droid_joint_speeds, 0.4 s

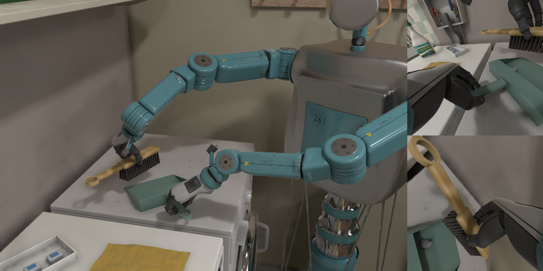R joints 99 26 -119 46 75 -96 87, 567 -420 116, -41 -10 -91, 25 -97 0, 34, tips 15 20 124, 21 69 126, 4 70 125. L joints 72 -12 -86 51 42 -41 75, 547 -209 39, -9 -46 -88, -98 19 0, 19, tips 15 -29 124, 21 -63 125, 4 -63 125. Torso joints 327. Camera 1088 539 665, -59 -70 -40, -76 65 0

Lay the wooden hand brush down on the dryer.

[0.08, 0.07, -0.15, 0.11, -0.13, 0.47, -0.49, 0.79, 0.000, 0.000, 0.000, 0.000, 0.000, 0.000, 0.000, 0.000, 0.000, 0.00, 0.00, 0.00, 0.01, 0.00, -0.01, 0.00, 0.96, 0.000, 0.000, 0.000, 0.000, 0.000, 0.000, 0.000, 0.000, 0.000, -0.002]
